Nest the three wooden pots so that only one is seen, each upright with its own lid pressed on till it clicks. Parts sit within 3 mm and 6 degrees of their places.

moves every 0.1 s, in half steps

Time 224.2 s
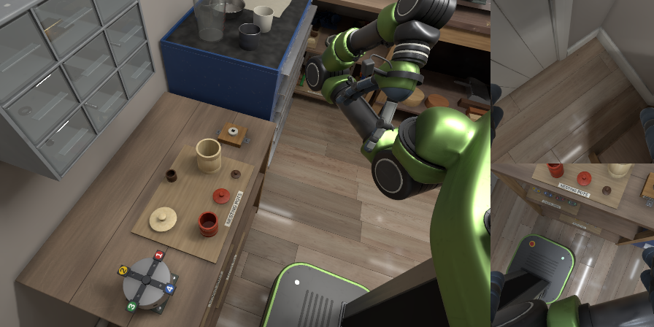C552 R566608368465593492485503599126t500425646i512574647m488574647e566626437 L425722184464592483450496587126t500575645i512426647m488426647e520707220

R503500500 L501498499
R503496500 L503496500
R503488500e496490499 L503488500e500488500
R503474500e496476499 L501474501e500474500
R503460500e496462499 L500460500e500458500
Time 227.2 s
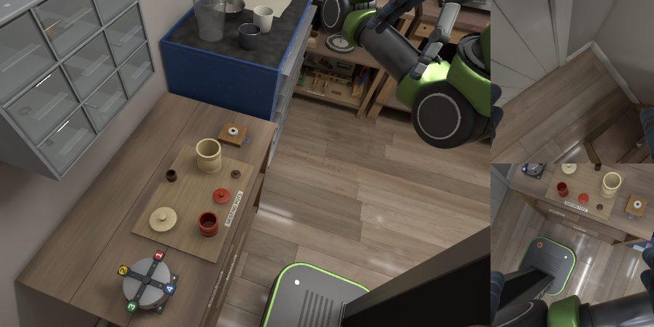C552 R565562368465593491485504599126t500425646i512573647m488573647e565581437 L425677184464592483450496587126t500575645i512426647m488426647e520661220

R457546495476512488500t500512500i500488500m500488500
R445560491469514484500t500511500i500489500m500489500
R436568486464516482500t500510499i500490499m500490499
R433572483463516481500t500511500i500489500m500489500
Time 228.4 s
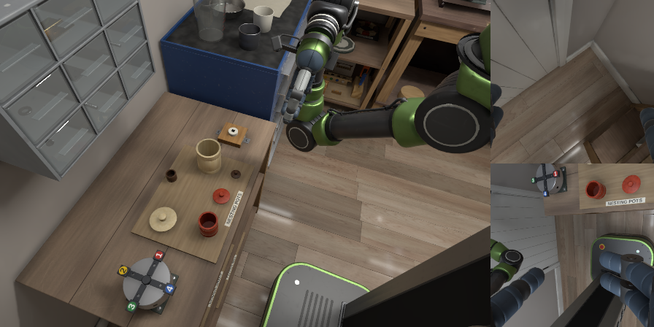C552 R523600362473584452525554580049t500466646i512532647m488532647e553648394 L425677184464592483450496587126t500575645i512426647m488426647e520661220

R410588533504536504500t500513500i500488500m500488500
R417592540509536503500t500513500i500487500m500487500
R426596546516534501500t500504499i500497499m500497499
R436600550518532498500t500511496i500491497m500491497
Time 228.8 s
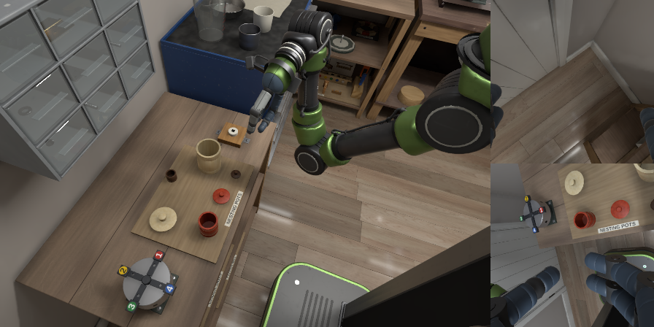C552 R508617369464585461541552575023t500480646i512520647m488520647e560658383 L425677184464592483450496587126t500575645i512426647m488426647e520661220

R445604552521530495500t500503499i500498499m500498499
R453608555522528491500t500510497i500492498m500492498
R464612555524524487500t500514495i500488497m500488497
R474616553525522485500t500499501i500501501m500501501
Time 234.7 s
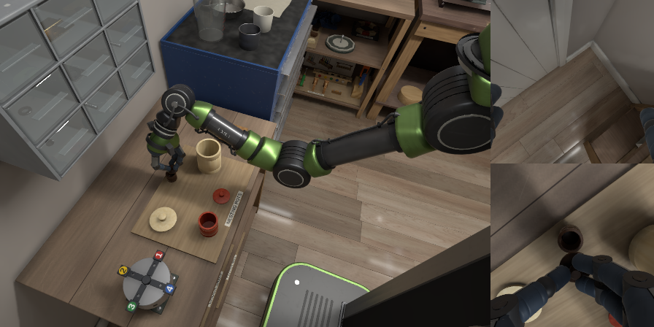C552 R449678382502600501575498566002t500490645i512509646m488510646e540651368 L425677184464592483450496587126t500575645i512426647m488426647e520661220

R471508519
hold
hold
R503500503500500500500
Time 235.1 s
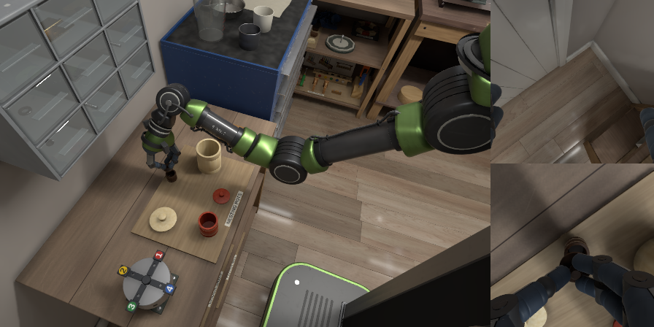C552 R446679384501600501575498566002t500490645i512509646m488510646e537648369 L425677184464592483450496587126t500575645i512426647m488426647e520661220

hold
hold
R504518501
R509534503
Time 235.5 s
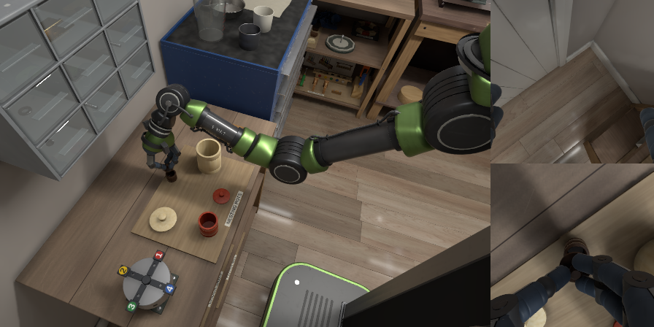C552 R446680384502600501575498566002t500490645i512509646m488510646e537648369 L425677184464592483450496587126t500575645i512426647m488426647e520661220

R509542503
R506532503
R501522501
R501516501
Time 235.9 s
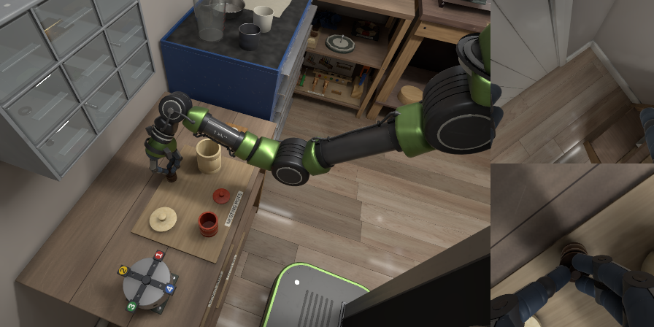C552 R446686384502600501575498566002t500490645i512509646m488510646e539649369 L425677184464592483450496587126t500575645i512426647m488426647e520661220

R503516500
R503516500
R503518500
R504522501
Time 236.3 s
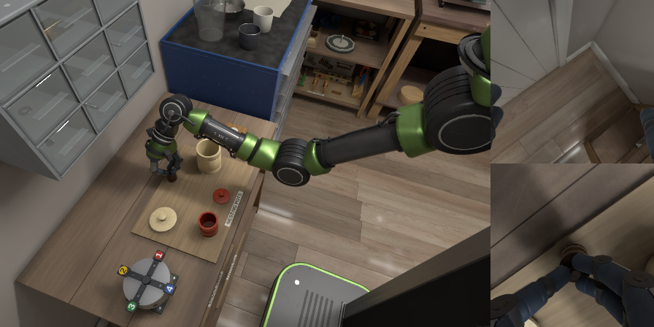C552 R446688384501600501575498566002t500490645i512509646m488510646e539650369 L425677184464592483450496587126t500575645i512426647m488426647e520661220

R504522501
hold
hold
R504510501t500504499i500498500m500497500
R504502501t500501500i500501500m500500501
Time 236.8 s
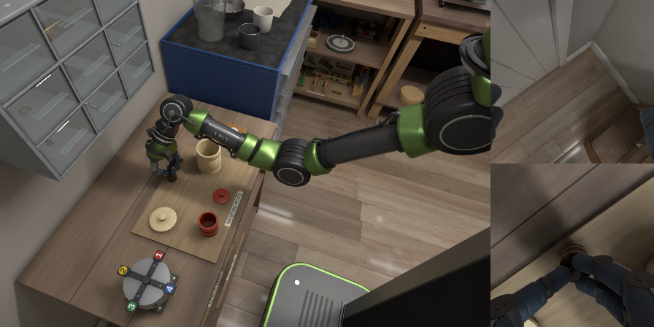C552 R446688384501600501575499566002t500490645i512509646m488510646e539650369 L425677184464592483450496587126t500575645i512426647m488426647e520661221

R504492501503500497500t500497500i500504500m500503500
R503484500506500494500t500495500i500505500m500504500
R508484497t500495500m500504500
R514488494
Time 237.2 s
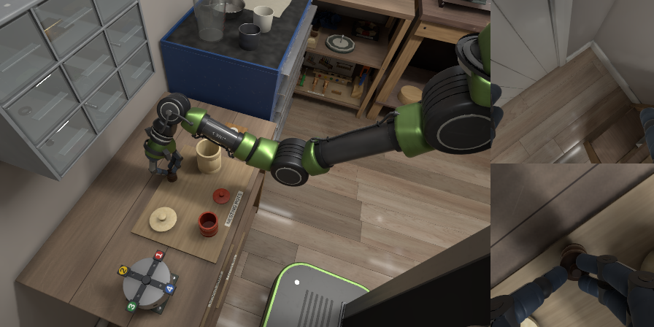C552 R446687384503600503575496566009t500487645i512512646m488512646e538649368 L425677184464592483450496587126t500575645i512426647m488426647e520661220

R514496497t500499500
hold
hold
hold
hold
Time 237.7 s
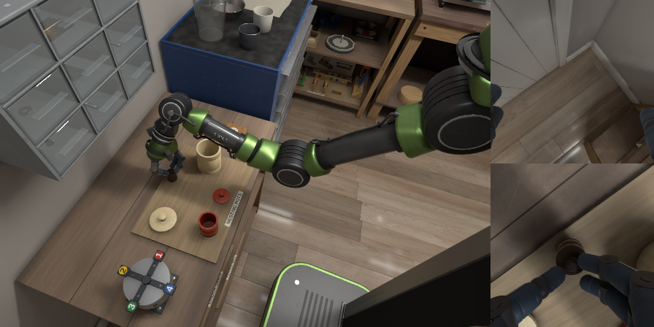C552 R448686384504600504575495566012t500485645i512514646m488514646e539650368 L425677184464592483450496587126t500575645i512426647m488426647e520661220

Rt500503500i500497500m500496500
Rt500504500i500496500
Rt500504500m500495500
Rt500504500i500496500m500495500
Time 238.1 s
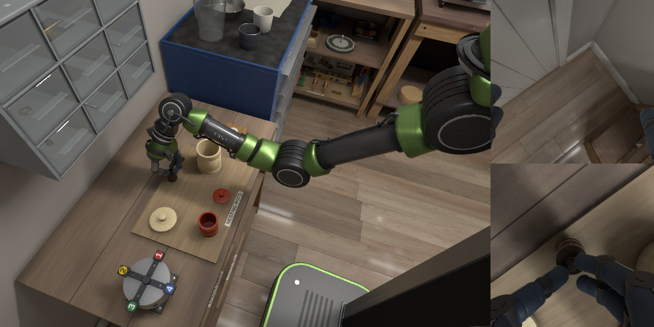C552 R448686384504600504575495566005t500488645i512510646m488510646e539650368 L425677184464592483450496587126t500575645i512426647m488426647e520661220

Rt500504500i500496500m500495500
Rt500504500i500496500m500495500
Rt500504500i500496500m500496500
Rt500501500i500499500m500499500
Rt500503498i500497498m500498498
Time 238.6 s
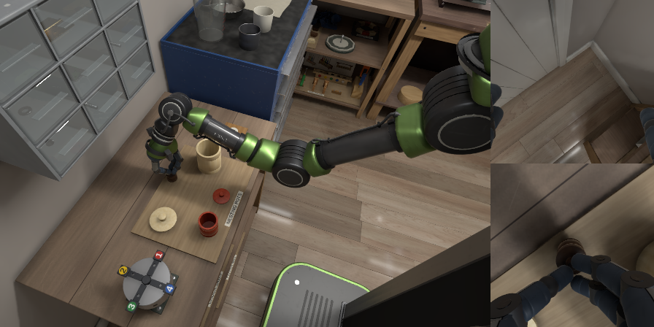C552 R448686384504600504575495566000t500492645i512508647m488505647e539650368 L425677184464592483450496587126t500575645i512426647m488426647e520661220

R503500500m500499499
Rt500504498i500495498m500497499
hold
R503498500
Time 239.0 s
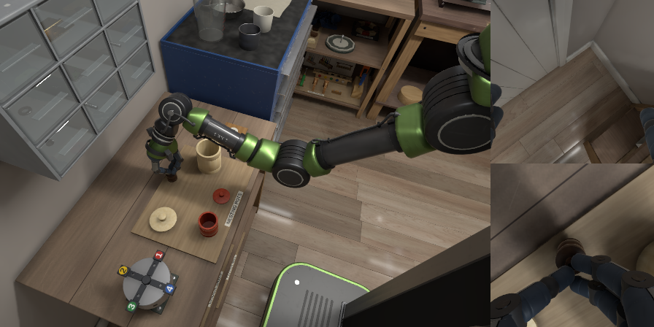C552 R448686384504600504575495566000t500493644i512508646m488504646e539650368 L425677184464592483450496587126t500575645i512426647m488426647e520661220

R503494500i500496499
R504486498
R511468494
R524452487
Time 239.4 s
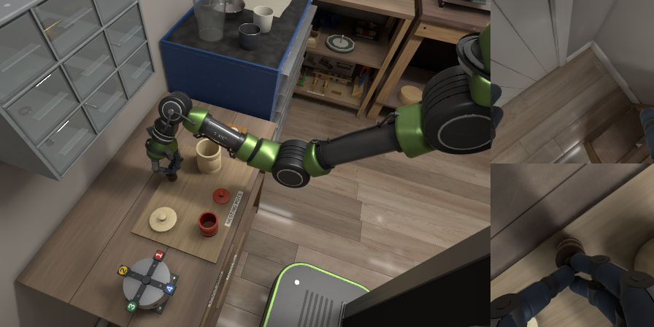C552 R448684383504600504575495566000t500493644i512507647m488503646e539650368 L425677184464592483450496587126t500575645i512426647m488426647e520661220

R549442469
R571442452
R588446437
R590452429
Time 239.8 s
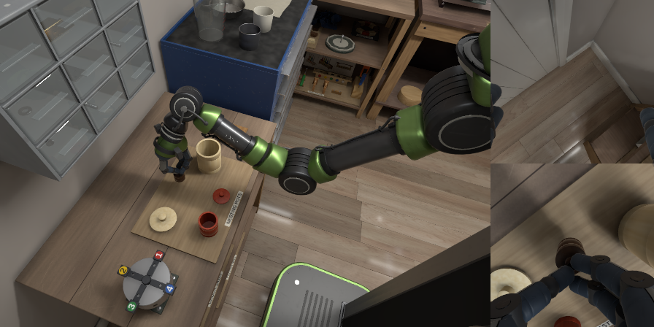C552 R457675377503600504575495566000t500493644i512507647m488503646e545655364 L425677184464592483450496587126t500575645i512426647m488426647e520661220

R587456420
R579458412
R569460402
R560460397
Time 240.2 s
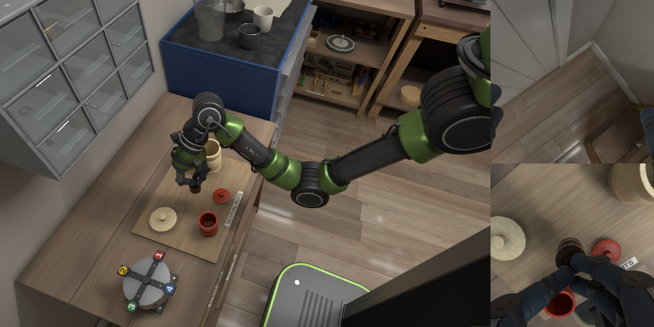C552 R471667363503600504575495566000t500493644i512507647m488503646e553661358 L425677184464592483450496587126t500575645i512426647m488426647e520661220

R550466393
R543476397
R532500420
R523518447
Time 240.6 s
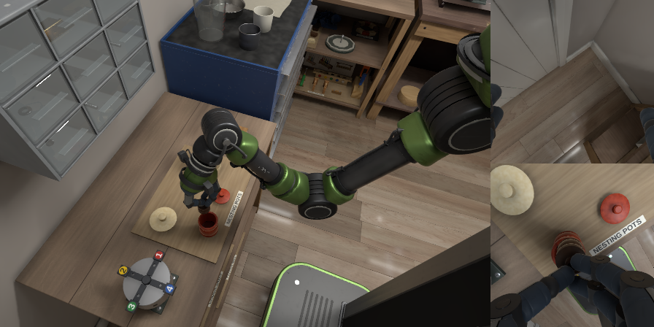C552 R480662344503600504575495566000t500493644i512507647m488503646e556663350 L425677184464592483450496587126t500575645i512426647m488426647e520661220

R514522474
hold
hold
hold
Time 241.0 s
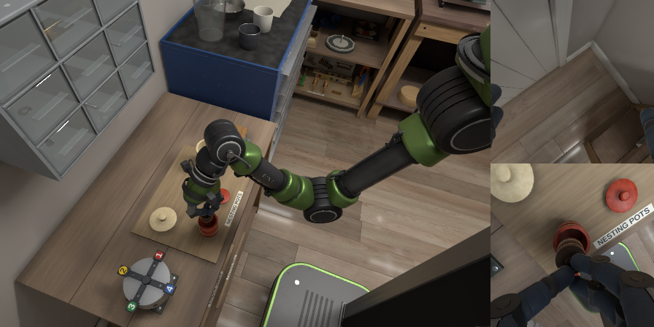C552 R482665339504600504575495566000t500493644i512507647m488503646e559665349 L425677184464592483450496587126t500575645i512426647m488426647e520661220

R501498501
Rm500502500
hold
Rm500502500
Rt500503500m500503501
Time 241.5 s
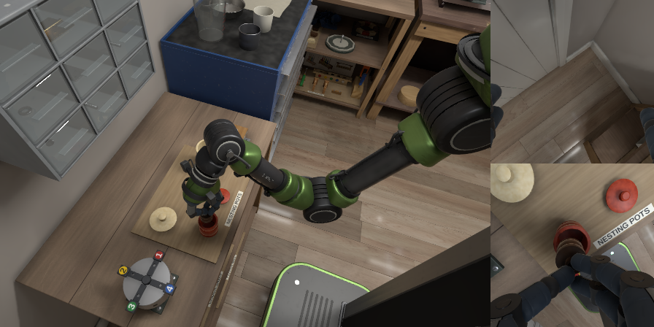C552 R482665339504600503575495566000t500494644i512508647m488505646e559665349 L425677184464592483450496587126t500575645i512426647m488426647e520661220

Rm500503501
Rm500503501
Ri500495498m500503501
hold
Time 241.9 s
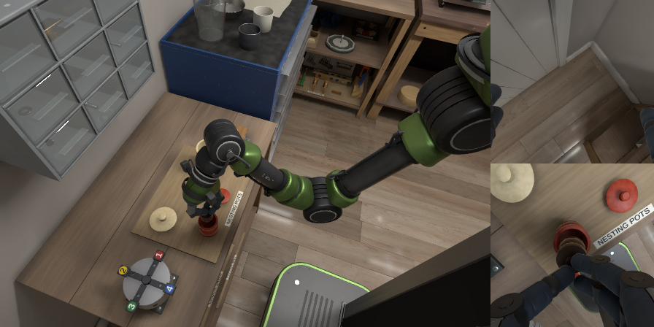C552 R482665339504600503575495566000t500494645i512508647m488508647e559665349 L425677184464592483450496587126t500575645i512426647m488426647e520661220

Rm500503501
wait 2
R504514504m500511501
R506528506497500500500
R506538506m500511501
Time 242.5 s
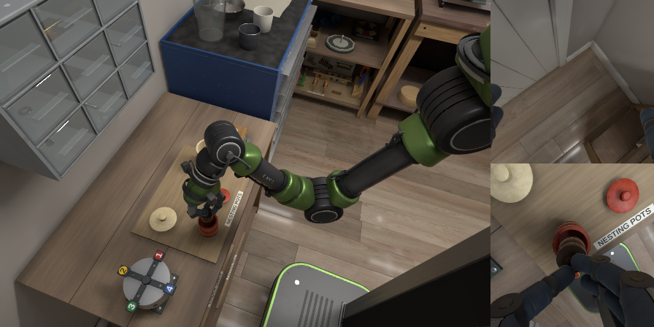C552 R482666339504600503575495566000t500494645i512508647m488515648e560665349 L425677184464592483450496587126t500575645i512426647m488426647e520661220

R504538504497500500500m500512501
R503540503m500512501
R503542503m500512500
R504542501
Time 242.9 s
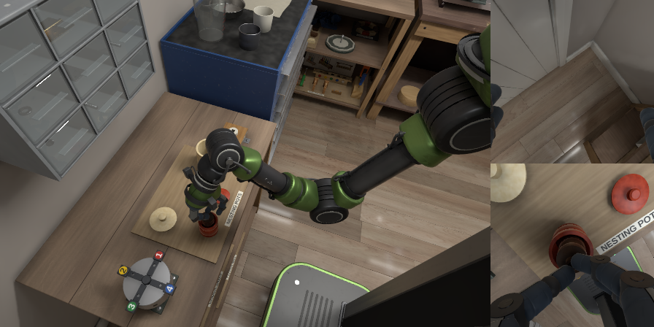C552 R482674340504600502575495566008t500494645i512508647m488530649e564667350 L425677184464592483450496587126t500575645i512426647m488426647e520661220

R504540501
R503538500
R503536500
R501528501
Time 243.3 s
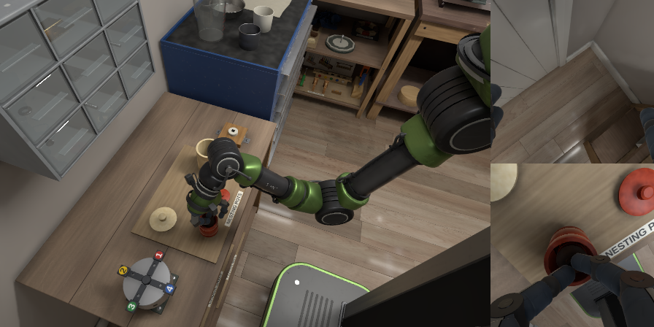C552 R482681340504600502575495566010t500494645i512508647m488534649e568669349 L425677184464592483450496587126t500575645i512426647m488426647e520661220

R501518501
R501510501
hold
hold
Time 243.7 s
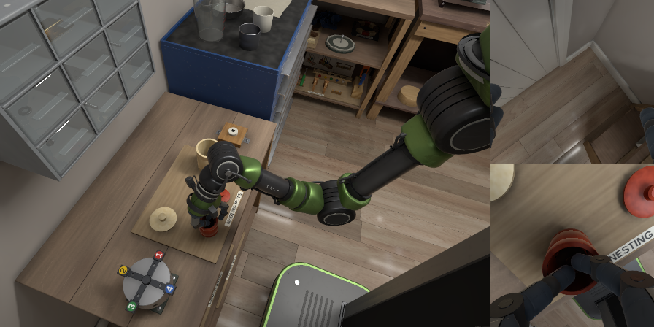C552 R482684340504600502575496566010t500494645i512508647m488534649e569669349 L425677184464592483450496587126t500575645i512426647m488426647e520661220

Rt500500499i500503500m500512499
Rt500500498i500505499
Rt500499497i500507499m500512499
Rt500499498i500503499m500511498
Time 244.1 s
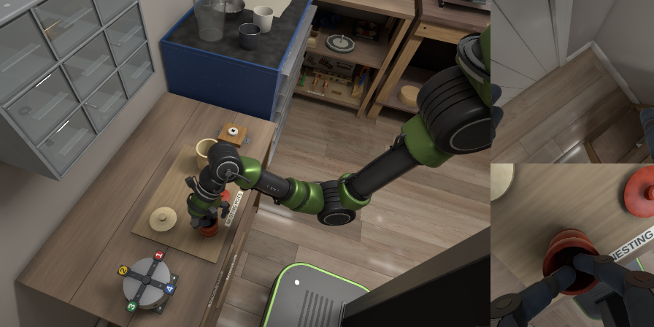C552 R482684340504600502575496566015t500494644i512510646m488543648e569669349 L425677184464592483450496587126t500575645i512426647m488426647e520661220

Rt500499500i500501500
Rt500500501i500498501
Ri500495501
Rt500501501i500493501
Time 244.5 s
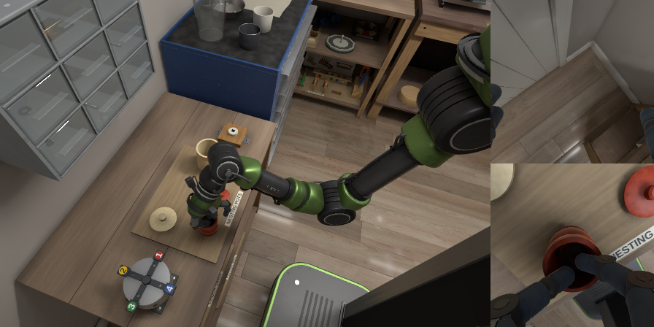C552 R482684340504600502575496566021t500493643i512511647m488552647e569669349 L425677184464592483450496587126t500575645i512426647m488426647e520661220

Ri500493501
Ri500495500
Ri500500499
Ri500505499
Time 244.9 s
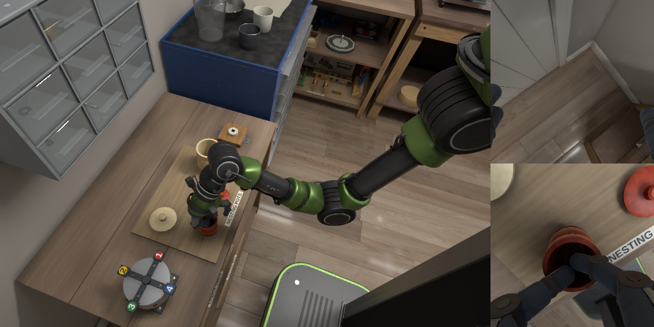C552 R482684340504600502575496566019t500493644i512507648m488552647e569669349 L425677184464592483450496587126t500575645i512426647m488426647e520661220

Ri500507499
Rt500501500i500507499
Rt500497502i500503500
Rt500495502i500499500
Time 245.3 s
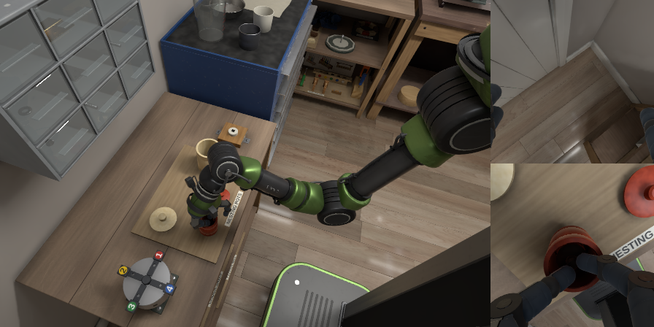C552 R482684340504600502575496566022t500494644i512513646m488552647e569669349 L425677184464592483450496587126t500575645i512426647m488426647e520661220

hold
Rt500494502i500498501
Rt500493501
Ri500500501
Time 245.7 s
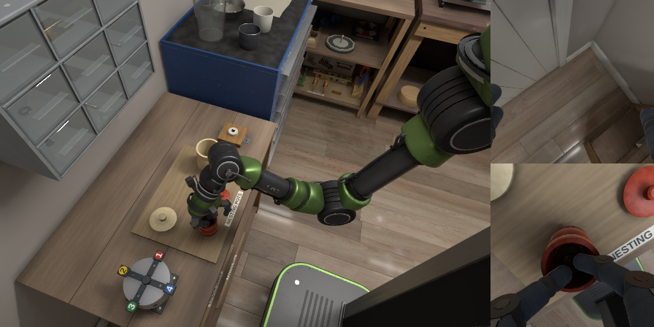C552 R482684340504600502575496566023t500490646i512509647m488552647e569669349 L425677184464592483450496587126t500575645i512426647m488426647e520661220

Rt500494501i500503501
Rt500496501i500506501
Rt500498502i500509501
hold
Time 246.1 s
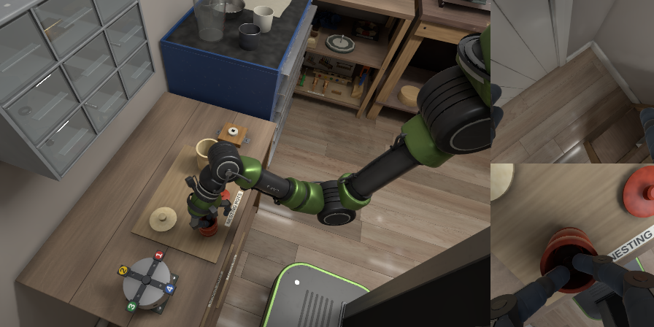C552 R482684340504600502575495566025t500489645i512510646m488552647e569669349 L425677184464592483450496587126t500575645i512426647m488426647e520661220

hold
R503494500
R503488500
R501472501
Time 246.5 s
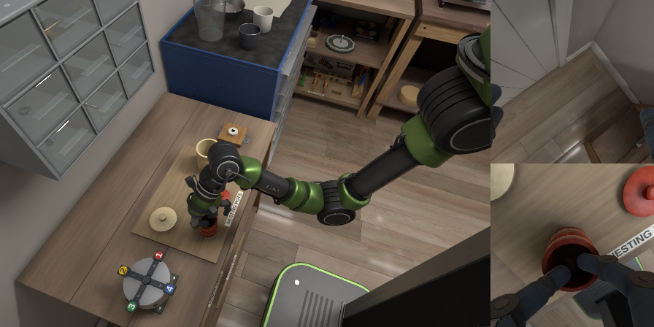C552 R482683340504600502575495566027t500489647i512514647m488552647e569669349 L425677184464592483450496587126t500575645i512426647m488426647e520661220

R501460501t500503498i500495500
R501452501
R501454501t500503498i500495499
R501470501t500501500
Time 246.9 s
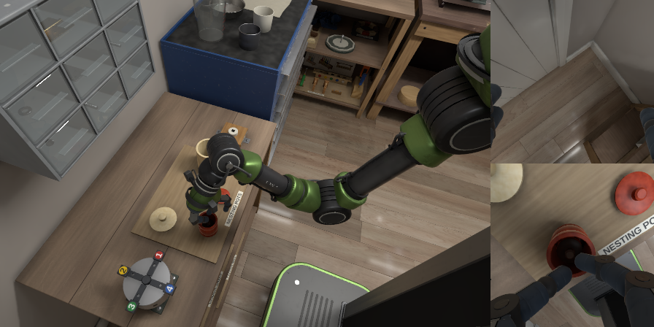C552 R482676340504600502575496566023t500491645i512511647m488552647e565668350 L425677184464592483450496587126t500575645i512426647m488426647e520661220

R501484501
Ri500501500
hold
hold
